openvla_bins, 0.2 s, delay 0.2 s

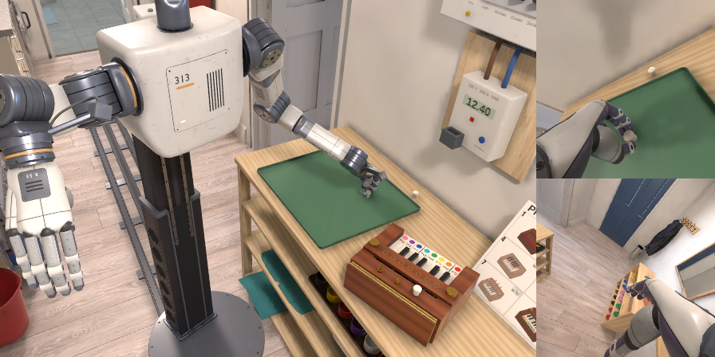R -283 108 639, 0 79 61, 37 57 -73, 96, tips 15 -12 123, 21 106 124, 4 106 125, -13 107 122, -28 104 102. L 361 47 1618, 1 77 63, -68 47 -57, 14, tips 15 -31 125, 24 -61 126, 6 -60 126, -10 -40 66, -22 -40 59. Base. Camera 1056, 0 -79 -61

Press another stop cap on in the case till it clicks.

128 128 128 128 128 128 255 128 128 128 128 128 128 128 128 128 128 128 128 128 128 128 128 111 111 128 131 130 0 129 126 127 128 130 127 128 130 127 128 128 126 128 128 127 128 128 128
